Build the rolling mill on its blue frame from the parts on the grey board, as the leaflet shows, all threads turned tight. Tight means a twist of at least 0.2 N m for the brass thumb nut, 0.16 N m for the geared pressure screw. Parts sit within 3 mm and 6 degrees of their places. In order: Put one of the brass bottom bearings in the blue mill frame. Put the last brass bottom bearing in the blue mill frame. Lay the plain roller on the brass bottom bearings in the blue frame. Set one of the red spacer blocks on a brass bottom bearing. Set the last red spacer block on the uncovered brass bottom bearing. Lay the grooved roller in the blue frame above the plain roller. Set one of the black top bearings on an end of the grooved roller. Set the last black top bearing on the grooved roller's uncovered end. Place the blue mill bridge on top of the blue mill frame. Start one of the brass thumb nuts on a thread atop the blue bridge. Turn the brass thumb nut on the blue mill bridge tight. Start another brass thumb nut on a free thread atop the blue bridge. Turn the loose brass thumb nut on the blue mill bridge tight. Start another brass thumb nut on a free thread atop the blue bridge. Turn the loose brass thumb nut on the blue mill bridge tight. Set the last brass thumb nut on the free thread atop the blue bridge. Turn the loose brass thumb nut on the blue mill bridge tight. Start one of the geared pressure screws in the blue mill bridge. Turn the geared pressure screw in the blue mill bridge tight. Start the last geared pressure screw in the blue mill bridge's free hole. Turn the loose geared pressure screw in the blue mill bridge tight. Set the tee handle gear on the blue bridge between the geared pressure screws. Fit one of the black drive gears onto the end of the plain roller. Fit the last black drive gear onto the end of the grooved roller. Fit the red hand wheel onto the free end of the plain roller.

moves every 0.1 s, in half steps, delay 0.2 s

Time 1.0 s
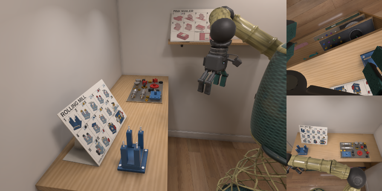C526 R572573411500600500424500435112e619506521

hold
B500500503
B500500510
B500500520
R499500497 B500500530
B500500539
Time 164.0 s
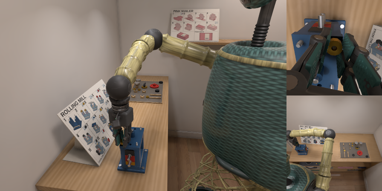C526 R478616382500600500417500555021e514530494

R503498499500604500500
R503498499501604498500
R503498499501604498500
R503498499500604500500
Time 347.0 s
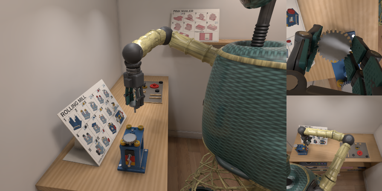C526 R489595419501600500586500449049e530532529

R501514465
R499522488
R501516498
R500504500499500502500
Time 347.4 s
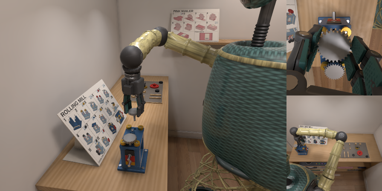C526 R489597406501600501590500457049e525533521

hold
R500498500500500500500
hold
hold
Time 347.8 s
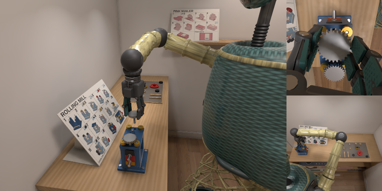C526 R489598406500600500590500457049e525534521

hold
R502498501
R504498502
hold
hold
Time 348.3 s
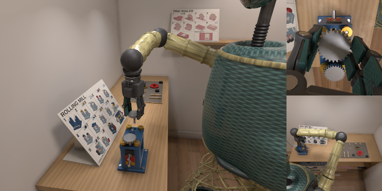C526 R489598407500600500590500457049e525534522

hold
R500508500
R501516503
R501522503
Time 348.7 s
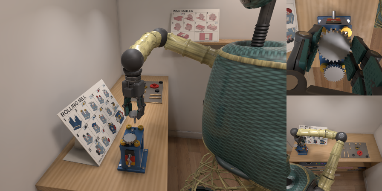C526 R489599407500600500590500457049e525534522

R499526502
R500524500
R501518498
R502514496
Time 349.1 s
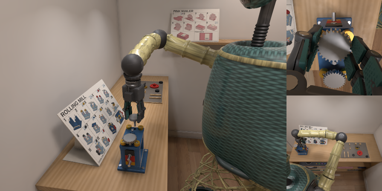C526 R489604407500600500590500457049e524537522

R500512496
R499512497
R500512500
R502512501
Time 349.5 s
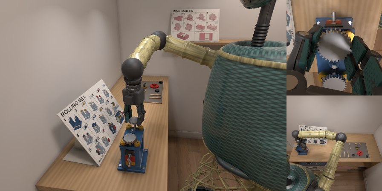C526 R489608406500600500590500457049e524538522

R500508500
R500504500
hold
hold
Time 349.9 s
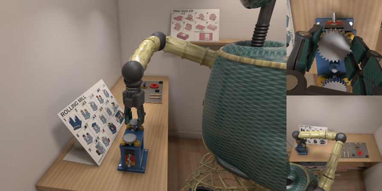C526 R489609407500600500590500457049e523539522

R500502500499522497500
R500502500499548497500
R500502500499572497500
R500502500498592499500
R502502501498602499500
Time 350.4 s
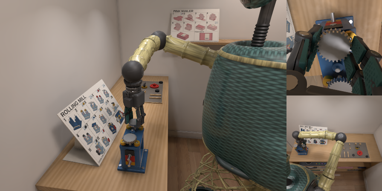C526 R489609407500600500577500436049e524536521

R503502499498604499500
R501502498498604499500
R501502498498604499500e507472494
R501500498498602499500
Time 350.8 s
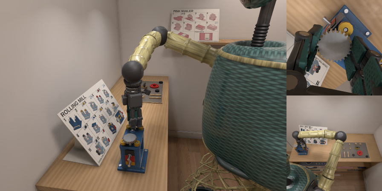C526 R489610407500600501511501401049e525528519

R501500498498604499500
R501500498498604499500
R501500498499602502500
R501500498499604502500
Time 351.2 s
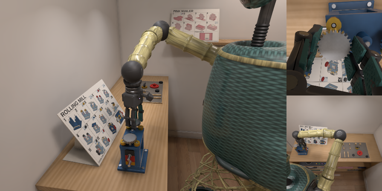C526 R489610407501600500429501429049e527520516

R501500498499604502500
R501500498499602502500
R501500498500602500500
R501500498500604500500
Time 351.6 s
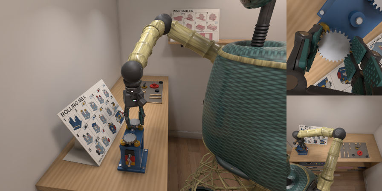C526 R489610407501600500400501500049e530511512

R501500498502604501500
R501500498502604501500
R499500497500604500500e522440453
R499500497500602500500
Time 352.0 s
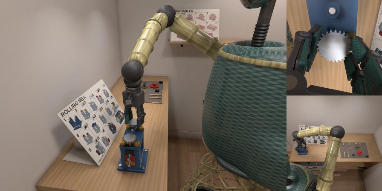C526 R489610407501600500423501564049e534500506

R499500497502602501500
R499498497500604500500
R499498497500604500500
R499498497500604500500e529442430
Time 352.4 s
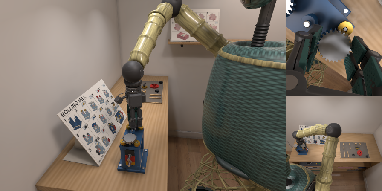C526 R489610407500600500502500600049e539487495

R499498497500602500500
R500498496500602500500
R500498496502602501500
R500498496503598499500
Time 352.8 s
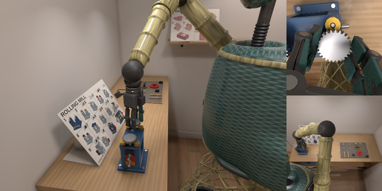C526 R489610407500600499572500569049e546475481

R499498497501592498500e520476448
R501498498501590498500e507492481
R501498498501590498500e496504503
R501498498501582498500e493508510
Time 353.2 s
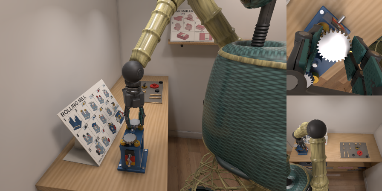C526 R489610407500600500600500504049e550469470

R501498498501566498500e496504503
R501498498501546498500e497502501
R502498496501522498500
hold
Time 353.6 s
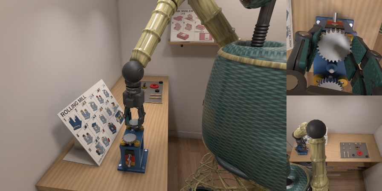C526 R489610407500600500590500457049e550470470

hold
R501498498501498498510
R501498498499498497509
hold
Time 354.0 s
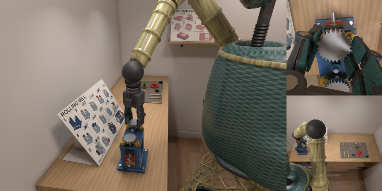C526 R489610407500600500588500452049e550470470

R500500500
R500500500500496500500
R501496498500478500500
R500492500500454500500
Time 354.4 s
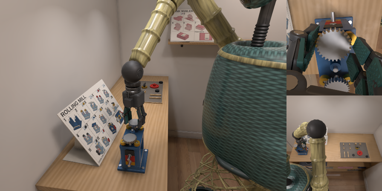C526 R489610407501600500588499453058e550470471

R499490502500426500500
R502490501500402500500
R502494501500392500500
R500500500500390500500
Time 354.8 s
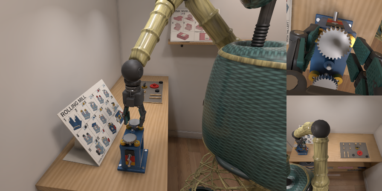C526 R489608407501600500600499505058e545476484

R498502499500390500500
R500500500500390500500
R500500500500390500500
R500502500500390500500
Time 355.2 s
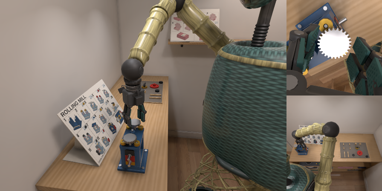C526 R489608407501600500570499571058e538490499

R500502500500390500500e479556541
R500500500500392500500
R501500498500392500500
R500500500500394500500
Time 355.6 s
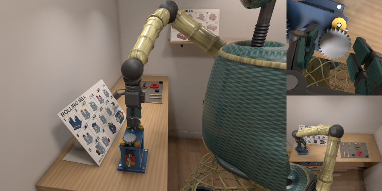C526 R489608407501600500484500599058e533503508

R500500500500394500500
R503502499500394500500
R503502499500396500500
R500500500500396500500
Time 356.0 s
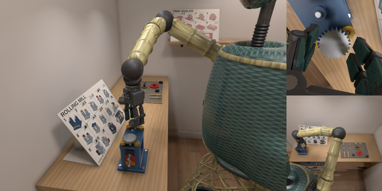C526 R489608407500600500423500564058e529515515

R500500500500394500500
R500500500500394500500
R500500500500396500500
R498500499500396500500
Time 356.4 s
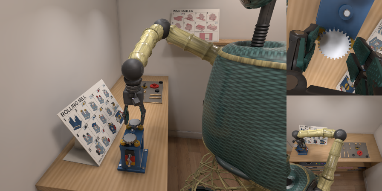C526 R489608407500600500401500489058e527525519

R500502500500396500500
R500500500500396500500
R501500498502398501500
R501500498502400501500
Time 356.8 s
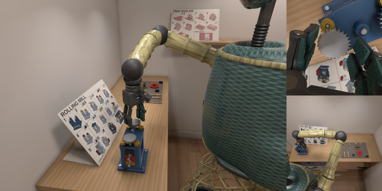C526 R489608407500600500439500421058e525533521

R501502498500400500500
R500500500500400500500e493536506
R500500500500400500500
R500504500500400500500
